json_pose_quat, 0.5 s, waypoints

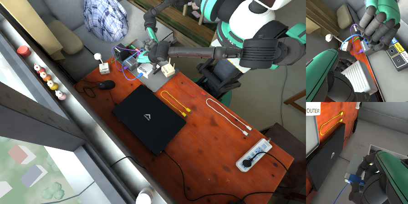R 505 -252 195, 88 24 -42, -25 97 3, 5, tips 18 33 107, 19 60 108, 6 45 63, -10 43 55, -22 42 51. L 538 -171 196, 1 2 -100, -27 96 2, 69, tips 16 -10 125, 21 -93 125, 4 -94 125, -12 -94 121, -28 -89 109. Base. Camera 793 280 878, -21 -35 -91, -82 57 -3
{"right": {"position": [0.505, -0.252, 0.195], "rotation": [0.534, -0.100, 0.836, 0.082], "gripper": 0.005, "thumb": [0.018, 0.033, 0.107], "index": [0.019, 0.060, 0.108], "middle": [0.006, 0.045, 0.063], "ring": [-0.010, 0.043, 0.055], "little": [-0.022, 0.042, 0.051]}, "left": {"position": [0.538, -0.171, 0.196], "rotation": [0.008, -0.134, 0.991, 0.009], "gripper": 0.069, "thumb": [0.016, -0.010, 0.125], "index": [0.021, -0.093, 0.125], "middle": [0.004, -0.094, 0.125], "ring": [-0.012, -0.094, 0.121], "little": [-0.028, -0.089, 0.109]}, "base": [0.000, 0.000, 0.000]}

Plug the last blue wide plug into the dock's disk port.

{"right": {"position": [0.505, -0.250, 0.195], "rotation": [0.534, -0.101, 0.836, 0.080], "gripper": 0.000, "thumb": [0.018, 0.040, 0.104], "index": [0.020, 0.051, 0.104], "little": [-0.021, 0.042, 0.051]}, "left": {"position": [0.538, -0.169, 0.197], "rotation": [0.009, -0.134, 0.991, 0.007], "gripper": 0.054, "thumb": [0.018, -0.069, 0.101], "index": [0.020, -0.057, 0.121], "middle": [0.004, -0.074, 0.123], "ring": [-0.012, -0.085, 0.122]}, "base": [-0.003, -0.051, -0.103]}
